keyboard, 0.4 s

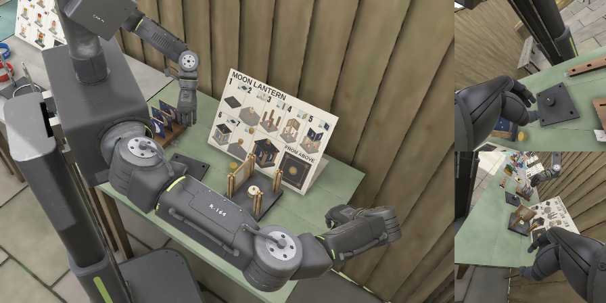R 284 965 549, 0 100 0, -44 0 90, 18, tips 12 17 105, 13 61 105, 5 36 62, -8 33 55, -18 33 50. L -139 1029 1007, -1 100 -2, 9 3 100, 15, tips 13 -25 104, 17 -53 105, 3 -53 106, -10 -54 102, -23 -55 92. Base. Camera 2020, 1 76 65, 100 -1 0

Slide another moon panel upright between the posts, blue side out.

R> x1 L> a67 f32 w49 i1 e16 l1 x1
